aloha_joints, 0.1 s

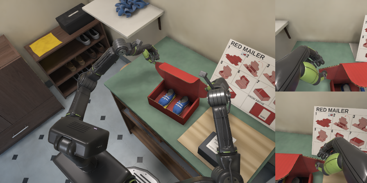R joints 89 40 -60 85 69 -73 69, 629 -151 193, 15 56 -81, 97 -26 0, 14, tips 16 33 124, 21 61 125, 4 63 125, -12 62 121, -27 64 109. L joints 85 36 -48 83 66 -82 64, 622 163 211, 13 -55 -82, -97 -25 2, 20, tips 15 -32 123, 21 -65 125, 4 -68 125, -12 -65 122, -28 -67 109. Torso joints 236. Base. Camera 38 -400 1025, 36 49 -79, 65 -74 -17
[1.492, 0.635, -0.831, 1.451, 1.146, -1.435, 1.121, 0.21, 0.015, -0.032, 0.123, 0.021, -0.065, 0.125, 0.004, -0.068, 0.125, -0.012, -0.065, 0.122, -0.028, -0.067, 0.109, 1.555, 0.693, -1.039, 1.483, 1.210, -1.266, 1.207, 0.14, 0.016, 0.033, 0.124, 0.021, 0.061, 0.125, 0.004, 0.063, 0.125, -0.012, 0.062, 0.121, -0.027, 0.064, 0.109, 0.236, 0.000, 0.000, 0.000]

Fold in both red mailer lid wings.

[1.450, 0.634, -0.850, 1.486, 1.114, -1.396, 1.153, 0.17, 0.015, -0.032, 0.124, 0.021, -0.063, 0.125, 0.004, -0.064, 0.125, -0.012, -0.063, 0.122, -0.028, -0.064, 0.109, 1.544, 0.699, -1.040, 1.492, 1.204, -1.256, 1.211, 0.06, 0.014, 0.032, 0.125, 0.021, 0.061, 0.126, 0.004, 0.062, 0.125, -0.012, 0.063, 0.121, -0.027, 0.065, 0.109, 0.241, 0.000, 0.000, 0.000]
